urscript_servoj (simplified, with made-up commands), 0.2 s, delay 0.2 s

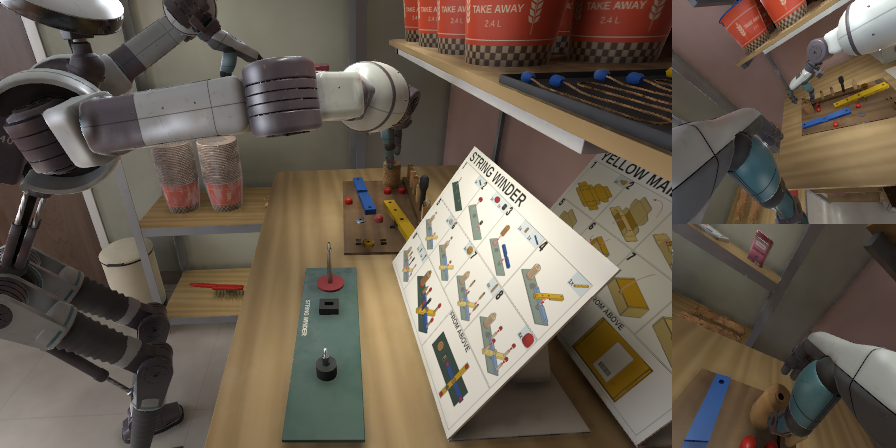R joints -46 140 68 81 124 -36 -30, 895 -119 1009, 10 14 -98, 57 81 17, 68, tips 22 14 153, 30 102 155, 6 102 155. L joints 147 38 -82 135 86 -97 96, 508 15 1203, 0 0 -100, -100 0 0, 119, tips 21 14 152, 30 -130 154, 6 -130 154. Torso joints 403. Camera 270 -1134 1406, 35 81 -47, 91 -41 -2
right: servoj([-0.8111, 2.4429, 1.1903, 1.4112, 2.1725, -0.6202, -0.5263])
right: rq_move(110)
right: set_thumb([0.022, 0.014, 0.153])
right: set_index([0.030, 0.102, 0.155])
right: set_middle([0.006, 0.102, 0.155])
left: servoj([2.5660, 0.6587, -1.4274, 2.3497, 1.5017, -1.6923, 1.6776])
left: rq_move(0)
left: set_thumb([0.021, 0.014, 0.152])
left: set_index([0.030, -0.130, 0.154])
left: set_middle([0.006, -0.130, 0.154])
set_torso([0.403])

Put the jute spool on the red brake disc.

right: servoj([-0.8551, 2.4440, 1.1846, 1.4108, 2.1630, -0.5813, -0.5455])
right: rq_move(109)
right: set_thumb([0.022, 0.013, 0.153])
right: set_index([0.029, 0.102, 0.155])
left: servoj([2.5666, 0.6591, -1.4268, 2.3506, 1.5023, -1.6926, 1.6782])
